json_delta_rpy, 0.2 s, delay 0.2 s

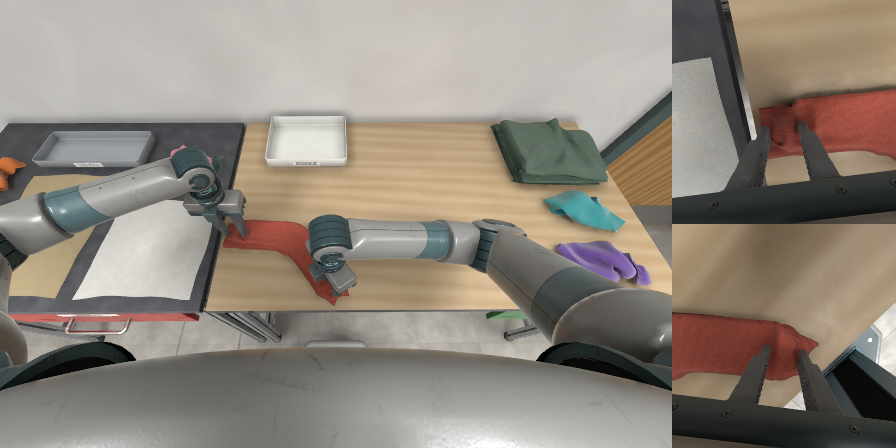R 341 13 819, 0 0 -100, -83 -56 0, 40. L 494 291 821, -1 -1 -100, 1 -100 1, 40. Base. Head 0 60. Camera 122 2 1509, 50 0 -87, 0 -100 0

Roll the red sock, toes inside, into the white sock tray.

{"right": {"position": {"x": -3.5, "y": -2.0, "z": 5.5}}, "left": {"position": {"x": -0.2, "y": -0.2, "z": 14.1}}}
